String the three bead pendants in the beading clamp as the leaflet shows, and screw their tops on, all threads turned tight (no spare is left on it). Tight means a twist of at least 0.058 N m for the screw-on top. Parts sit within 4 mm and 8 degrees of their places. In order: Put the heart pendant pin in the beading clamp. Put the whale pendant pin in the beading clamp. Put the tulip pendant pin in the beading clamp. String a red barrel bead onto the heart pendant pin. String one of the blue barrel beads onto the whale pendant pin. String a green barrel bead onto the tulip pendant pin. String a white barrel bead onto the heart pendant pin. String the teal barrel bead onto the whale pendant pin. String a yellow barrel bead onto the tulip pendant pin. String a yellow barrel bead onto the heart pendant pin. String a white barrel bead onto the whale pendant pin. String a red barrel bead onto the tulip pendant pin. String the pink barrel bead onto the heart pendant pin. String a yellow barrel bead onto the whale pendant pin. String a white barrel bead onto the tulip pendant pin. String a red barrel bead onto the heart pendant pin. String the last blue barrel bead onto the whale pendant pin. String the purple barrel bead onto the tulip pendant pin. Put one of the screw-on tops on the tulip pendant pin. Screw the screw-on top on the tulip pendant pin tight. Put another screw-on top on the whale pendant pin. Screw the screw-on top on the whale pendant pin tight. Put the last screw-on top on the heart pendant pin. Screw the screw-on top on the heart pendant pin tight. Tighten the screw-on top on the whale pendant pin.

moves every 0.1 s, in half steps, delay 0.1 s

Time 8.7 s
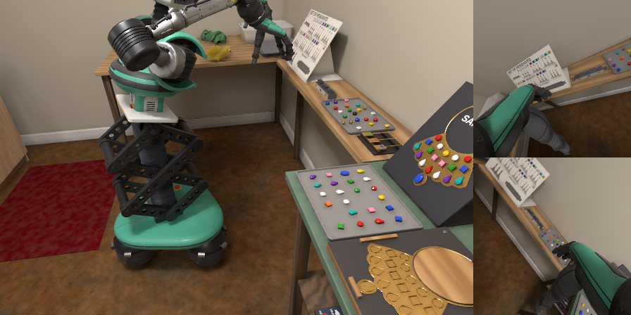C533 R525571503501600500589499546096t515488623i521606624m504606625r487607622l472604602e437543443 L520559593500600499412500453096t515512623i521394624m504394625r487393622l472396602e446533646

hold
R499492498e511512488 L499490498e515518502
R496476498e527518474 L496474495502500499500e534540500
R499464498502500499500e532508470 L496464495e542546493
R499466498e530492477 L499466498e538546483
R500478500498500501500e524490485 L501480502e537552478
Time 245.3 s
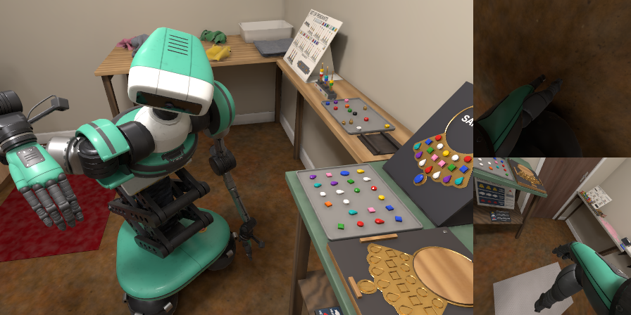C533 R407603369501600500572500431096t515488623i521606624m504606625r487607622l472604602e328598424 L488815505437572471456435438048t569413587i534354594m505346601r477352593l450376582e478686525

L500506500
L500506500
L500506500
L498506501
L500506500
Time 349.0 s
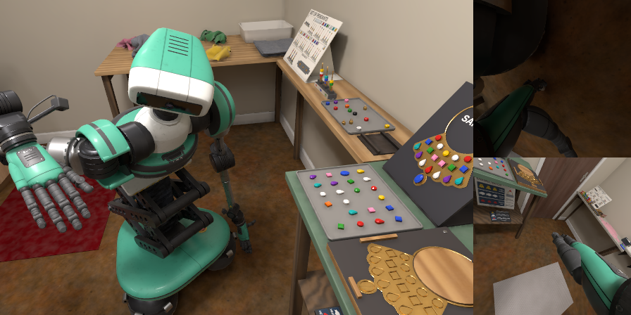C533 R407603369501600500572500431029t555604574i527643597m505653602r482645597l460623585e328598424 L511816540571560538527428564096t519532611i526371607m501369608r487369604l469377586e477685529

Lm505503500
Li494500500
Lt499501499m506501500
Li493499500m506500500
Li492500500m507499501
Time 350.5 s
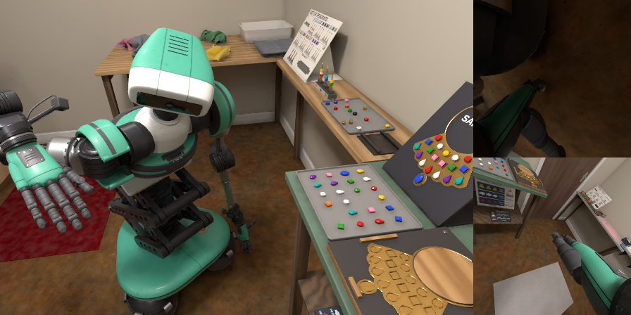C533 R407603369501600500572500431029t555604574i527643597m505653602r482645597l460623585e328598424 L511816540571560538527428564096t515536606i525370607m501370608r487369604l469375583e477685529

Lm513502500
Li492501499m507501500
Li501500500m500500499
Li502500500m498499500
Li503500500m497499500
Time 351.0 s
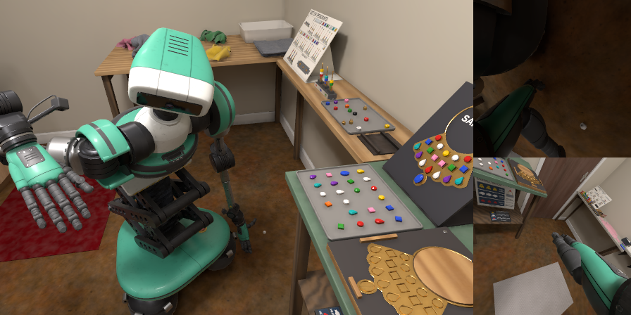C533 R407603369501600500572500431029t555604574i527643597m505653602r482645597l460623585e328598424 L511816540571560538527428564096t515536606i519370607m506370608r487369604l469375583e477685529

Li502500500
hold
hold
hold
hold
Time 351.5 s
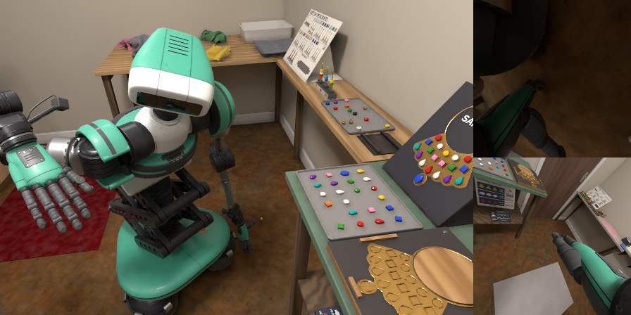C533 R407603369501600500572500431029t555604574i527643597m505653602r482645597l460623585e328598424 L511816540571560538527428564096t515536606i521370607m504369608r487369604l469375583e477685529

hold
hold
hold
hold
hold
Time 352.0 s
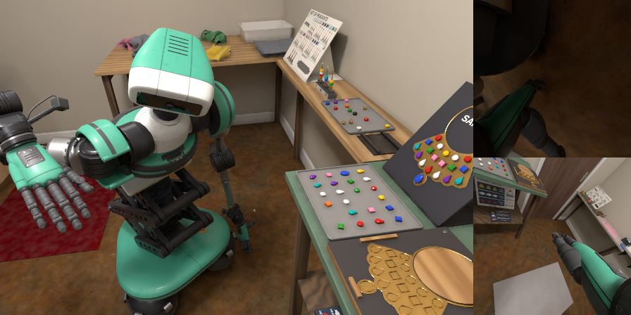C533 R407603369501600500572500431029t555604574i527643597m505653602r482645597l460623585e328598424 L511816540571560538527428564096t515536606i521370607m504369608r487369604l469375583e477685529

hold
hold
hold
hold
hold
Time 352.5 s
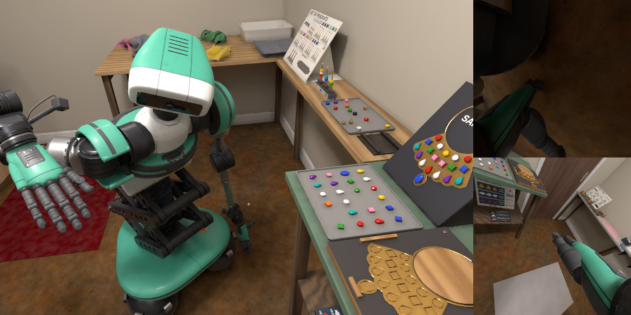C533 R407603369501600500572500431029t555604574i527643597m505653602r482645597l460623585e328598424 L511816540571560538527428564096t515536606i521370607m504369608r487369604l469375583e477685529

hold
hold
hold
hold
hold
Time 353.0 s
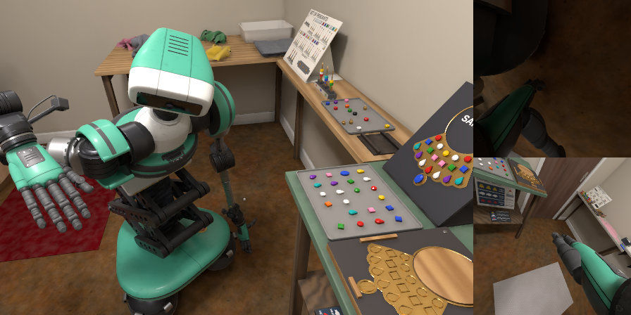C533 R407603369501600500572500431029t555604574i527643597m505653602r482645597l460623585e328598424 L511816540571560538527428564096t515536606i521370607m504369608r487369604l469375583e477685529

hold
hold
hold
hold
hold
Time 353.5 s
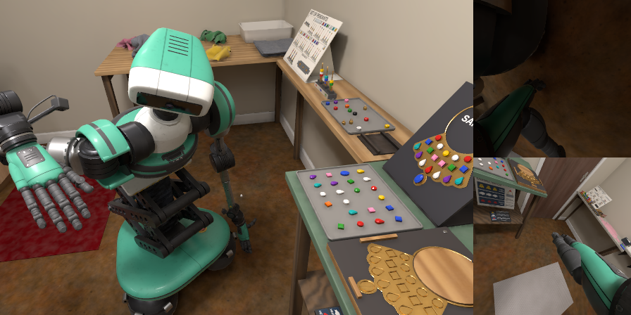C533 R407603369501600500572500431029t555604574i527643597m505653602r482645597l460623585e328598424 L511816540571560538527428564096t515536606i521370607m504369608r487369604l469375583e477685529

hold
hold
hold
hold
hold
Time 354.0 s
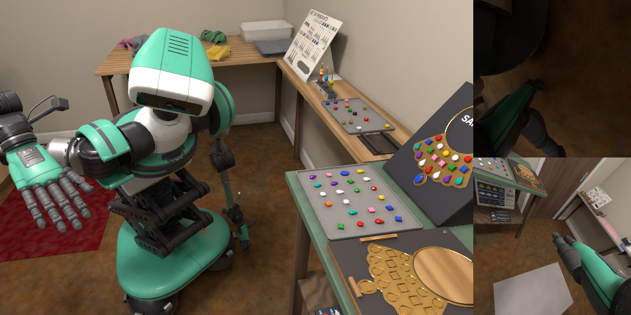C533 R407603369501600500572500431029t555604574i527643597m505653602r482645597l460623585e328598424 L511816540571560538527428564096t515536606i521370607m504369608r487369604l469375583e477685529

hold
hold
hold
hold
hold
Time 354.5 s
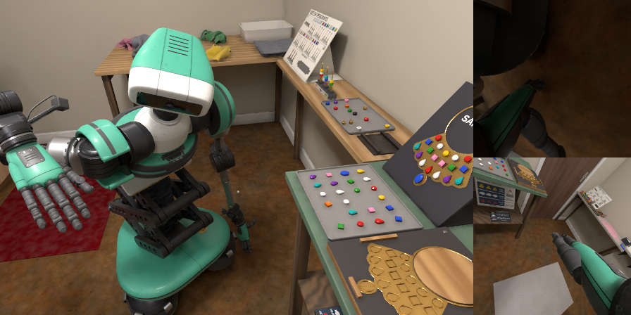C533 R407603369501600500572500431029t555604574i527643597m505653602r482645597l460623585e328598424 L511816540571560538527428564096t515536606i521370607m504369608r487369604l469375583e477685529

hold
hold
hold
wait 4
Le510498505
hold
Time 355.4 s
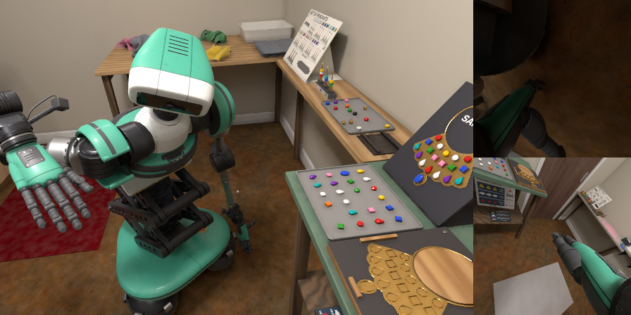C533 R407603369501600500572500431029t555604574i527643597m505653602r482645597l460623585e328598424 L511816540570560538527428564096t515536606i521370607m504369608r487369604l469375583e478685529

Le511498504
hold
L494494502500498503500e500492527
L493478498e481476570
L500460503500500500500
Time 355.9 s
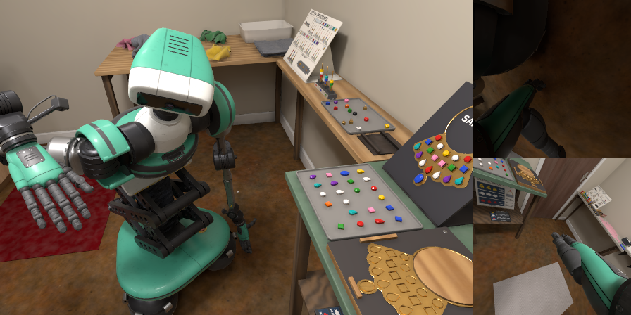C533 R407603369501600500572500431029t555604574i527643597m505653602r482645597l460623585e328598424 L510816540569561538527428564096t515536606i521370607m504369608r487369604l469375583e477683537

L510450512505502496500
L510448521510502496500e466466564
L509442532517502496500
L508430552526502496500
L505420564531502497500
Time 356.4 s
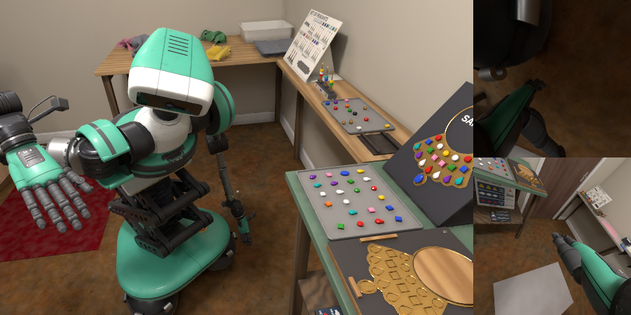C533 R407603369501600500572500431029t555604574i527643597m505653602r482645597l460623585e328598424 L512801546571555544526422557096t515536606i521370607m504369608r487369604l469375583e472672556

L504418568534500497500
L505418570534500497500
L506418571536500495500
L508420570534500494500e502454536
L508422567533500495500e501456531
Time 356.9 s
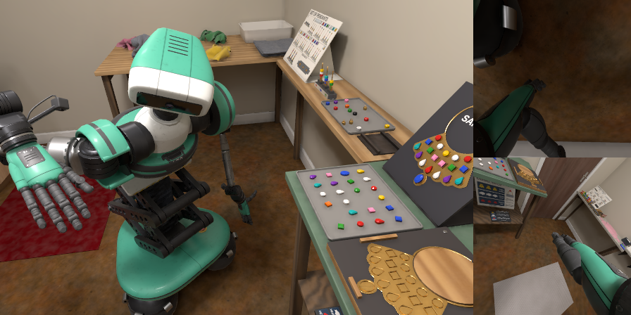C533 R407603369501600500572500431029t555604574i527643597m505653602r482645597l460623585e328598424 L513778565572538558524408531096t515536606i521370607m504369608r487369604l469375583e475657571

L507430560530500495500
L505448546523500496500
L505468530516500497500
L502486514
hold
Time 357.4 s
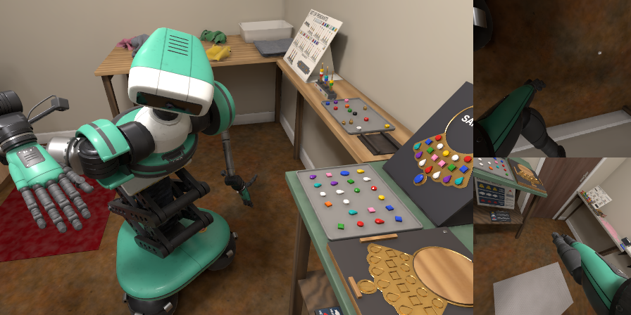C533 R407603369501600500572500431029t555604574i527643597m505653602r482645597l460623585e328598424 L515764577573525564523403512096t515536606i521370607m504369608r487369604l469375583e477650575

hold
hold
L499512487495490497500
L499526474489478494500
L498536467485472492500
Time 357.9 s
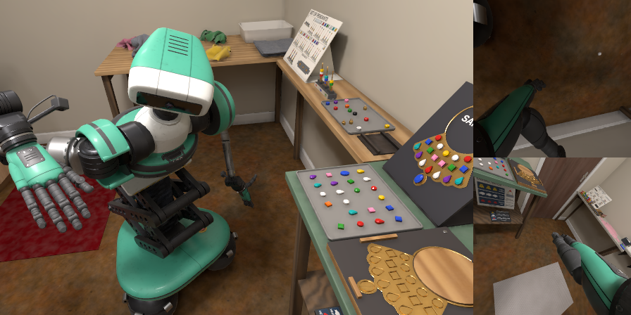C533 R407603369501600500572500431029t555604574i527643597m505653602r482645597l460623585e328598424 L514767575568525568519403517096t515536606i521370607m504369608r487369604l469375583e475653573

L497538463482470492500
L497538463481470493500
L497538463481470493500
L497540463482470492500
L497538463482468492500
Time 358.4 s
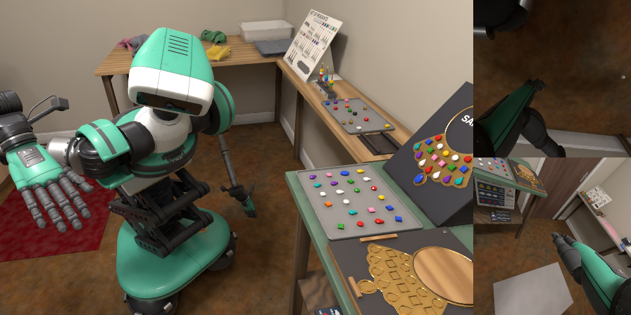C533 R407603369501600500572500431029t555604574i527643597m505653602r482645597l460623585e328598424 L513778565549533580504407536096t515536606i521370607m504369608r487369604l469375583e470664565

L497538463479468491500
L497538466479470491500
L497538466481470493500
L498538464482470492500
L498538464482470492500
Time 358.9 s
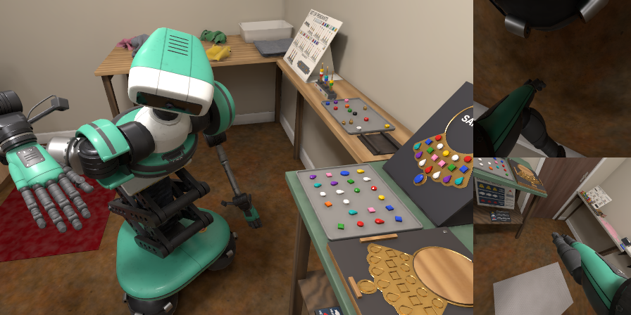C533 R407603369501600500572500431029t555604574i527643597m505653602r482645597l460623585e328598424 L511789556528545585483415550096t515536606i521370607m504369608r487369604l469375583e468672556

L497538466481470493500
L497538466481470493500
L497536466482470492500
L498532470483472493500
L496528474485478495500
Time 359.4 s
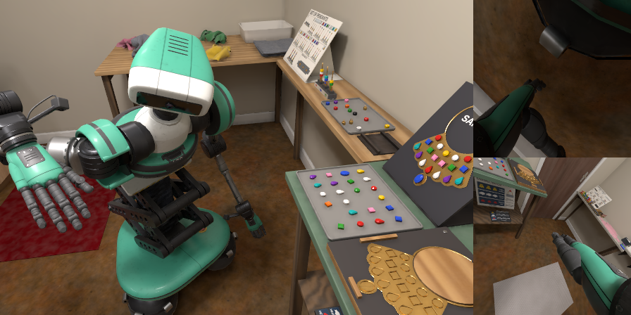C533 R407603369501600500572500431029t555604574i527643597m505653602r482645597l460623585e328598424 L510799547508557582462426556096t515536606i521370607m504369608r487369604l469375583e467679546

L498516486492488497500
L499504496
hold
hold
Lt503498502i501499500
Lt528478512i504495497m500495500r499499500
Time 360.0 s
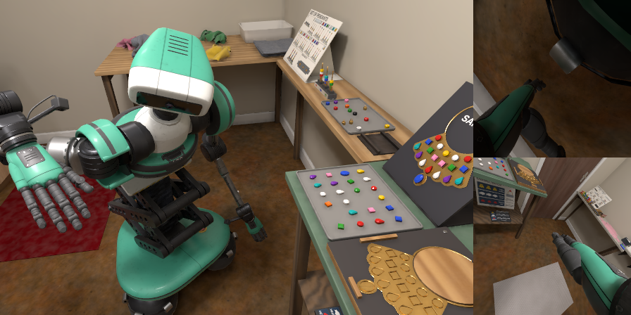C533 R407603369501600500572500431029t555604574i527643597m505653602r482645597l460623585e328598424 L509802545504560580458429556096t516536606i521370607m504369608r487369604l469375583e467680543

Lt555442509i509488492m501486498r497494498l497500500
Lt557408491i510487489m501478493r493488494l492500500
Lt532402471i509492492m501481491r492488493l486501499
Lt503429471i505495494m501491494r493490492l488500498
Lt491462482i503497496m501496496l491500498
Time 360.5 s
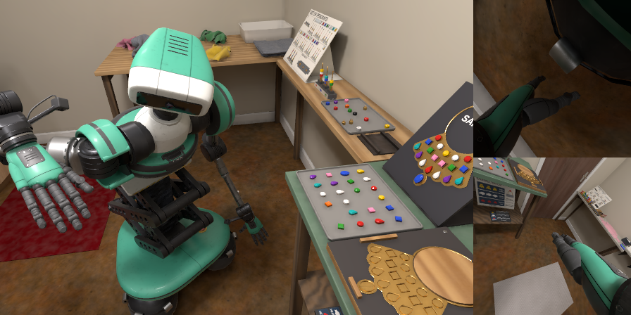C533 R407603369501600500572500431029t555604574i527643597m505653602r482645597l460623585e328598424 L509802545504560580458429556063t579428593i533356595m505345600r479354596l457377584e467680544

Lt491485493l494499497
Ll496500498
Lt497498500 B499502502
B496507507
B492515514
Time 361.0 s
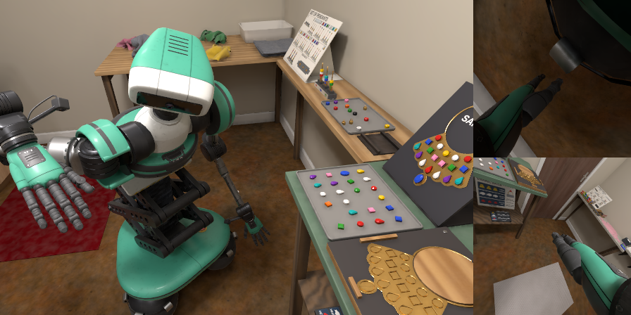C533 R409603370501600501573500432029t555604574i527643597m505653602r482645597l460623585e329598425 L509801547504560580458428556050t569413587i535354593m506343597r477352593l451376582e467680545

B487523521
B483529528
B479535534
B476541540
B473545544
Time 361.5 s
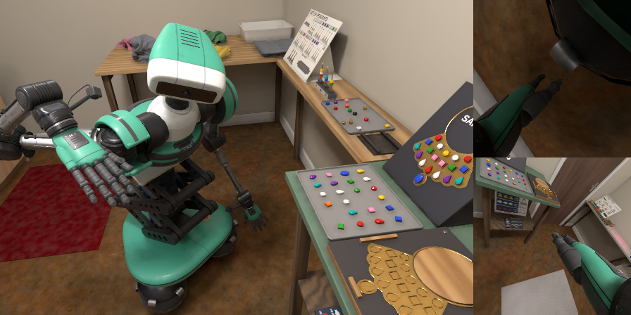C533 R427603390501600501580500440029t555604574i527643597m505653602r482645597l460623585e342598435 L507801577495560580452428551049t569413587i535354593m506343597r477352593l451376582e465680571

B471547546
B470549548
B470550549
B471549548
B472547546
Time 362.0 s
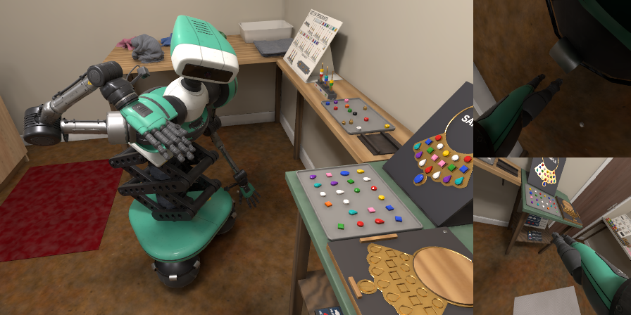C533 R451603426500600500590500456029t555604574i527643597m505653602r482645597l460623585e359598454 L496802624480560577444429541049t569413587i535354593m506343597r477352593l451376582e457680610

B474544542
B477539538
B481533533
B484527527
B488521519
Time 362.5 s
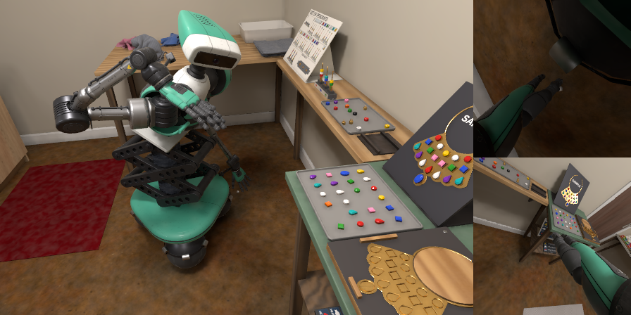C533 R465603455500600500595500468029t555604574i527643597m505653602r482645597l460623585e370598471 L483802657470560574438429533049t569413587i535354593m506343597r477352593l451376582e445680638

B493513512
hold
hold
hold
hold
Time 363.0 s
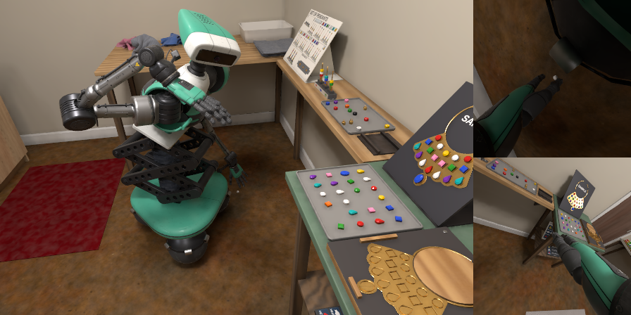C533 R467603459500600501596500470029t555604574i527643597m505653602r482645597l460623585e371598473 L480802662468560573438429532049t569413587i535354593m506343597r477352593l451376582e443680642

hold
hold
hold
hold
L499502498
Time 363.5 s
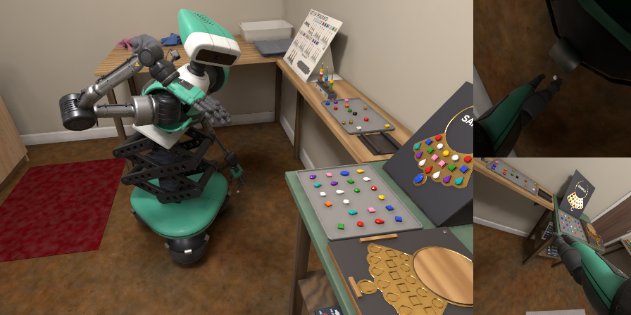C533 R467603459500600501596500470029t555604574i527643597m505653602r482645597l460623585e371598473 L480802662469560573438429532049t569413587i535354593m506343597r477352593l451376582e443680642

L493512495500496500500
L488522489500490500500
L484528488502488499500
L481530487500488497500e523514477
L481528485499488498500e527512485
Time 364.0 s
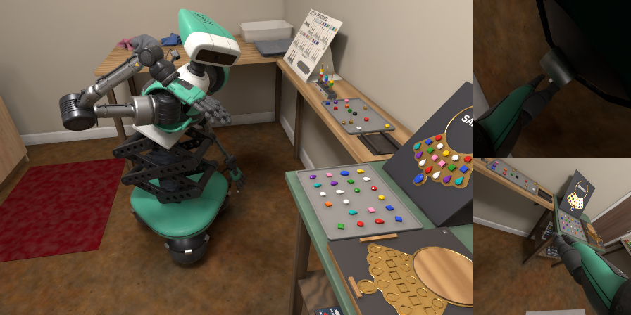C533 R467603459500600501596500470029t555604574i527643597m505653602r482645597l460623585e371598473 L477808659463560571435429527049t569413587i535354593m506343597r477352593l451376582e448683637

L485522489500490500500e525510486
L492514494500494500500
hold
L499500498
hold
hold
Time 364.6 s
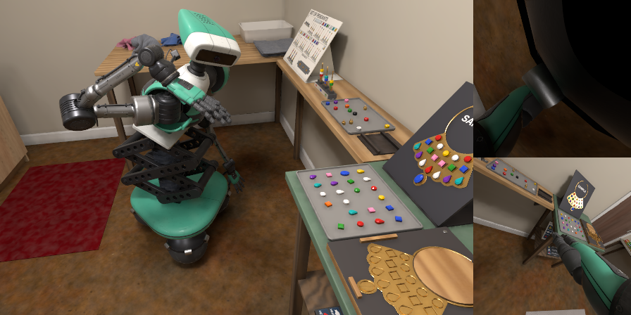C533 R467603459500600501596500470029t555604574i527643597m505653602r482645597l460623585e371598473 L474811657460560569433429523049t569413587i535354593m506343597r477352593l451376582e451684635

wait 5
L501500502 B500500501
B501499503
L501500502500502500500 B503498505
L501498502 B504497506
L504498502500504500500 B505496508
L504500502500504500500 B506496511
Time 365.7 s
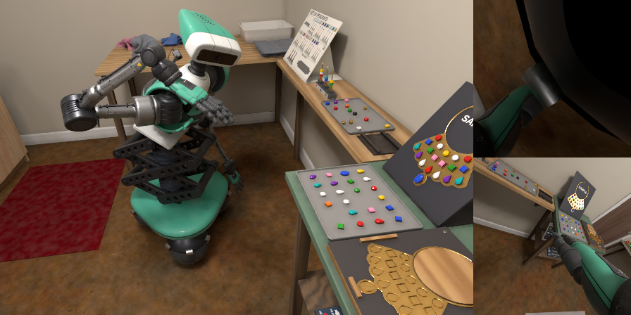C533 R470603459500600501596500472029t555604574i527643597m505653602r482645597l460623585e374598471 L474811657459560569433429523049t569413587i535354593m506343597r477352593l451376582e451684634

L505500503500506500500 B507495512
L504500505500506500500 B507494514
L504498505499506498500 B508494516
L504500505499506498500 B510493517
L507500505500508500500 B511492518
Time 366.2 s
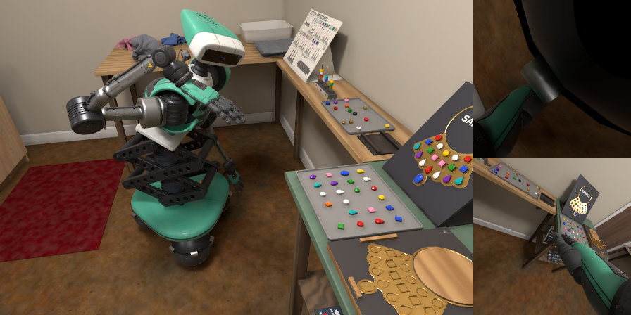C533 R478603458500600501597500477029t555604574i527643597m505653602r482645597l460623585e383598465 L474811657460561568433430524049t569413587i535354593m506343597r477352593l451376582e451684633

L508500503501508502500 B511492520
L507500505500508500500 B511492521
L507500505500508500500 B512491522
L507498505500510500500 B513490523
L510498505500510500500 B513490523
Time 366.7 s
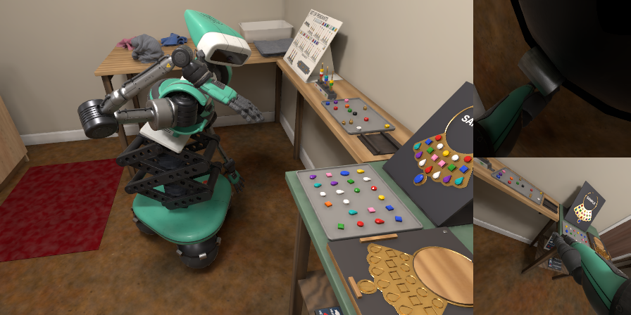C533 R492603457500600500599500485029t555604574i527643597m505653602r482645597l460623585e397598456 L474811657460560569433429523049t569413587i535354593m506343597r477352593l451376582e452684630

L508500506500510500500 B513491523
L508500506500510500500 B513491524
L507500505500510500500 B513490524
L508500503499508498500 B513490524
L510500505499508498500 B513490524
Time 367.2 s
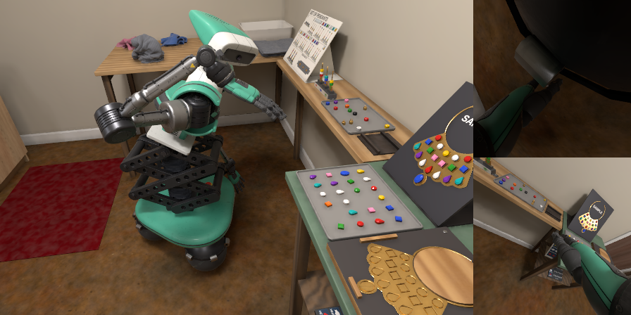C533 R508603458500600501600500494029t555604574i527643597m505653602r482645597l460623585e413598448 L475811657460560569434429524049t569413587i535354593m506343597r477352593l451376582e453684628

L508500506500510500500 B513490523
L507500505500510500500 B513491523
L507498505500508500500 B513491522
L507500505500508500500 B512491521
L508500503500508500500 B511492520
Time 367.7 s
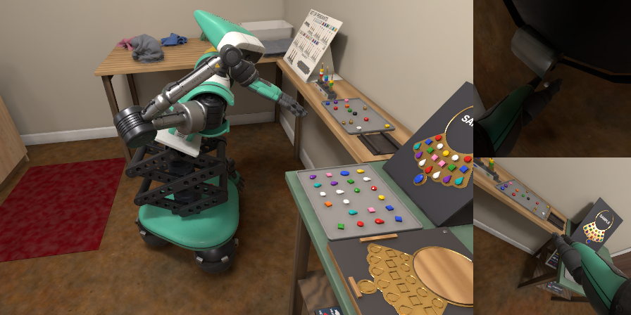C533 R523603460500600501600500502029t555604574i527643597m505653602r482645597l460623585e430598442 L475811657460561568433429524049t569413587i535354593m506343597r477352593l451376582e454683625

L507500505500508500500 B510493519
L505500506500506500500 B509493517
L504498505500506500500 B509493516
L504498502500506500500 B508494515
L503500503500506500500 B507495513
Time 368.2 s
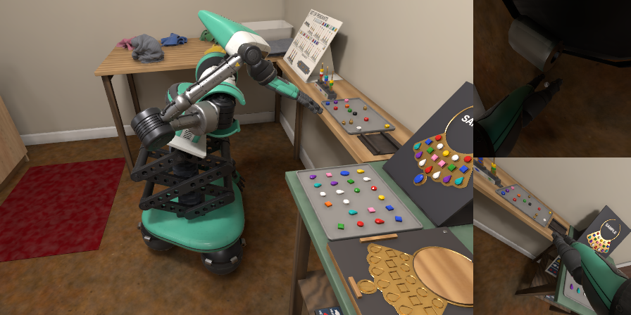C533 R534603462500600501600500509029t555604574i527643597m505653602r482645597l460623585e442598438 L475811657460561569433429523049t569413587i535354593m506343597r477352593l451376582e455683623

B506495511
L504500502500502500500 B505496509
L503500500500502500500 B504497507
L501500502500502500500 B503498505
L498500501500502500500
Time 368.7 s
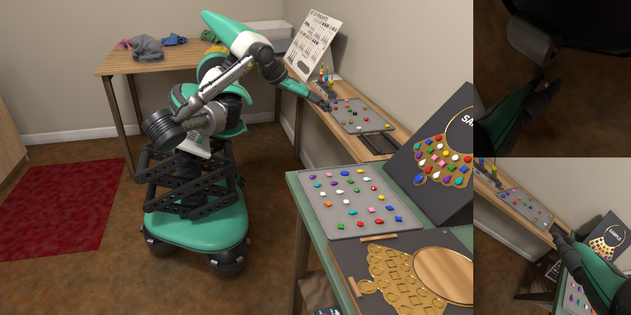C533 R540603464500600501599500513029t555604574i527643597m505653602r482645597l460623585e448598437 L475811657459561568433429523049t569413587i535354593m506343597r477352593l451376582e456683622

L500498500
hold
hold
hold
hold
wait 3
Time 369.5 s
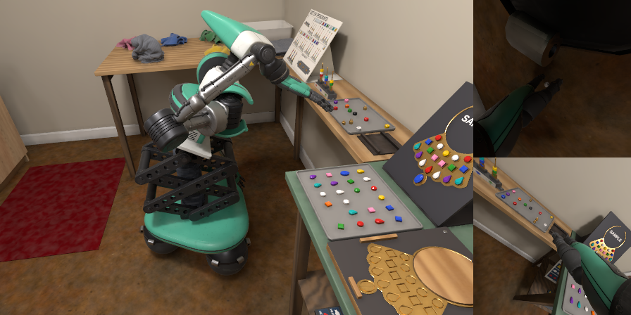C533 R541603464500600501599500513029t555604574i527643597m505653602r482645597l460623585e448598437 L475811657460561569433429523049t569413587i535354593m506343597r477352593l451376582e455683623

hold
L501504504500506500500
L499508508502512499500
L499510508502516499500
L499510508499516498500
L499510511499516498500
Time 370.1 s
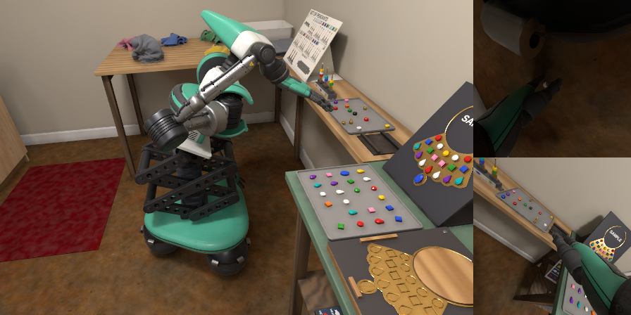C533 R541603464500600501599500513029t555604574i527643597m505653602r482645597l460623585e448598437 L475813659468561573436430530049t569413587i535354593m506343597r477352593l451376582e458684622

L498510510502514499500
hold
L500502500500502500500
hold
hold
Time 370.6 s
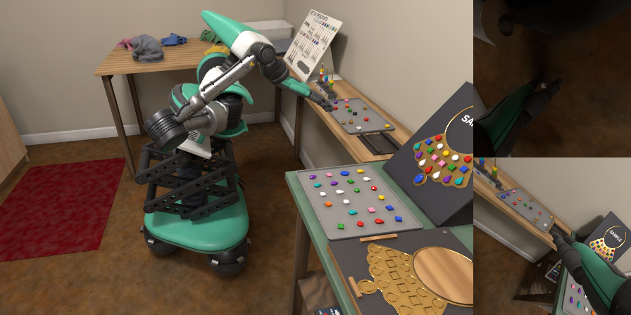C533 R541603464500600501599500513029t555604574i527643597m505653602r482645597l460623585e448598437 L475815660473560575437430534049t569413587i535354593m506343597r477352593l451376582e462685622

hold
L498502501
L498502501498500501500
L500502500
L501502502
L501504502
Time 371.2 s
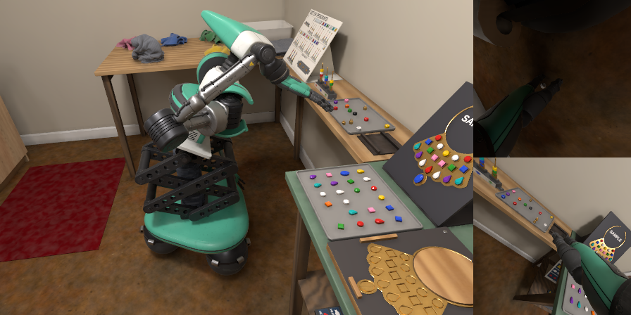C533 R541603464500600501599500513029t555604574i527643597m505653602r482645597l460623585e448598437 L475815660472561575438430534049t569413587i535354593m506343597r477352593l451376582e464685622

hold
L499502498
hold
L502502499
L500502500
